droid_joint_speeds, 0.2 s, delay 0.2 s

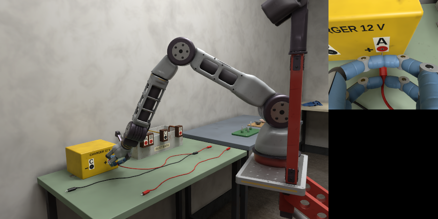R joints -21 52 102 63 -29 58, 939 150 59, 69 -20 -69, -29 -96 -1, 0, tips 18 -4 130, 18 5 131, -18 9 131, -18 -9 131. Torso joints 485. Base. Camera 127 1049 481, 50 -85 -15, -86 -50 -3

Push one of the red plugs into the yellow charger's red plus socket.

[0.02, 0.03, -0.09, 0.06, 0.03, -0.09, 1.00, 0.000, 0.000, 0.000, 0.000, 0.000, 0.000, 0.000, 0.000, 0.000, 0.000, 0.000, 0.000, 0.000, 0.000, 0.000, 0.00]
